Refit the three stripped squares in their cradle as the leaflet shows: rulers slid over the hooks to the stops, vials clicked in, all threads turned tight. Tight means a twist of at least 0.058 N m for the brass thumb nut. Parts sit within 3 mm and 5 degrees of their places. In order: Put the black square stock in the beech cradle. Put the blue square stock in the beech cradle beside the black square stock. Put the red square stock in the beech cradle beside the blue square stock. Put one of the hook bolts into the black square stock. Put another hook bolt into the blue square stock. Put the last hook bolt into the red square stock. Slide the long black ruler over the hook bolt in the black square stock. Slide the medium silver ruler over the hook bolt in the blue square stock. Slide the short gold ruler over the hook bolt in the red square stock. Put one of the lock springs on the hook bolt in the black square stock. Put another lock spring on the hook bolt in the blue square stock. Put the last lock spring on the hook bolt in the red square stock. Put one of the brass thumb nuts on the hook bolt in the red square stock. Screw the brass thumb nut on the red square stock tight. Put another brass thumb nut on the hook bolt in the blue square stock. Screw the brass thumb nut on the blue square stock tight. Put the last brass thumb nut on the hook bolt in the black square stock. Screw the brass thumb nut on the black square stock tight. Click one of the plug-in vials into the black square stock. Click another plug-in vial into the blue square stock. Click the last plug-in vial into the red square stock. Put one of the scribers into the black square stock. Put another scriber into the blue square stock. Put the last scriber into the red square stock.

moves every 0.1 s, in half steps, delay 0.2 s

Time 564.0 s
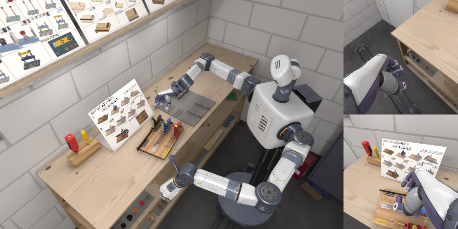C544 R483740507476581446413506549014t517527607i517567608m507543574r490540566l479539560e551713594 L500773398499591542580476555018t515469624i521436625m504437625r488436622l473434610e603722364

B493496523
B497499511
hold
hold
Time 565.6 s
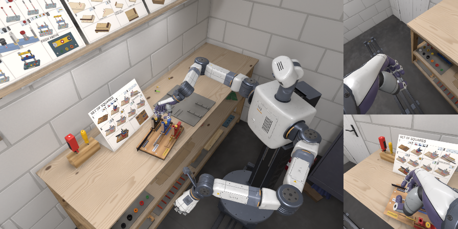C544 R484746495481581444409506540014t517527607i517567608m507543574r490540566l479539560e546719589 L512778387495591542575476562018t515469624i521436625m504437625r488436622l473434610e614728364

R500554500e500550500 L500554500e500552500
R500550500e500550500 L500548500e500550500
R500550500e500550500 L500548500e500550500
R500548500e500550500 L500548500e500548500
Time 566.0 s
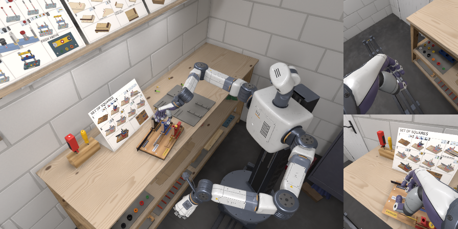C544 R484757495481581444409506540014t517527607i517567608m507543574r490540566l479539560e546728589 L512789387495591542575476562018t515469624i521436625m504437625r488436622l473434610e614738364

R500546500e500548500 L500546500e500546500
R500544500e500546500 L500546500e500546500
R500540500e500544500 L500542500e500544500
R500532500e500540498 L500532500e500540500
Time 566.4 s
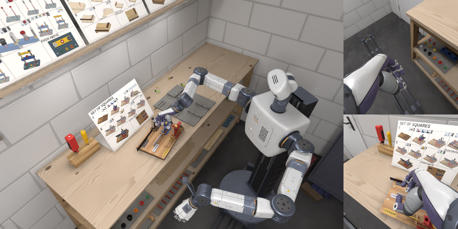C544 R484766495481581444409506540014t517527607i517567608m507543574r490540566l479539560e546738589 L512799387495591542575476562018t515469624i521436625m504437625r488436622l473434610e614747364

R500518500e500524500 L500516500
hold
hold
hold
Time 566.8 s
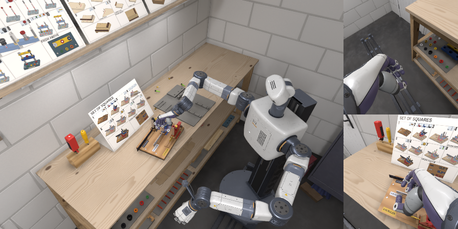C544 R484770495481581444409506540014t517527607i517567608m507543574r490540566l479539560e546743589 L512803387495591542575476562018t515469624i521436625m504437625r488436622l473434610e615752364

hold
hold
R500476512502502498500t500501500i500499500
R498452530504506499500t500503499i500498499m500500499r500500498l500501498
R494436562509512498500t500504500i500496500m500500501r499500500l500501500
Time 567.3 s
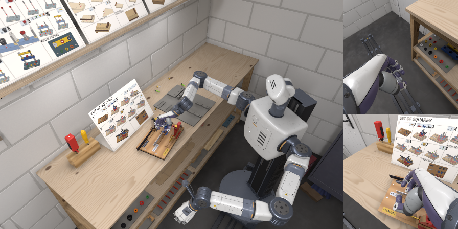C544 R484770495481581444409506540013t517527607i517567608m507543574r490540566l479539560e546743589 L512803387495591542575476562018t515469624i521436625m504437625r488436622l473434610e615752364

R493444592511518494500t500502499i500498499m499500500r500500499l500500499
R489452614514522492500t500501500i500498500m500500501r500500501l500500501
R489466620516522491500t500500499m500500499r501500500l501500500
R489476622516522491500t500500501m500500501r500500501l500500501
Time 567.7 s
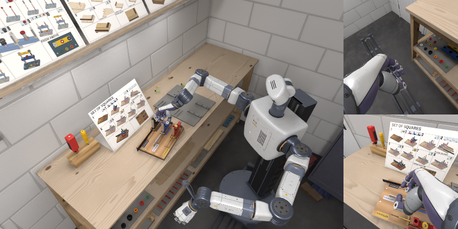C544 R483759509478584451413506549009t518530606i518564607m506543574r490540565l478539559e550740594 L512803387495591542575476562018t515469624i521436625m504437625r488436622l473434610e615752364

R489482622516524491500t500501500i500498500m500500499r500500499l500500499 L500500500
R489488622516524491500t500499500i500500501m500501501r500500501l500500501e531496528
R487494622516524489500t500500499
R486498626514524488500t500500501r500500501l500500501
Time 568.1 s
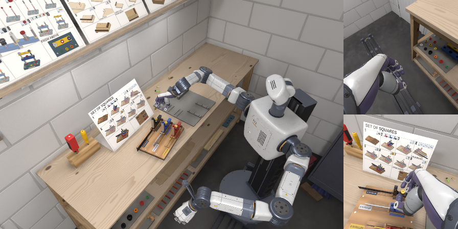C544 R481754533477590463422505562007t517530606i518563607m506543573r490540565l478539559e556740600 L512803387495591542575476562018t515469624i521436625m504437625r488436622l473434610e615752364

R487502624514524488500t500500501
R489506624514524488500
R489510624515524487500
R487514624513524486500
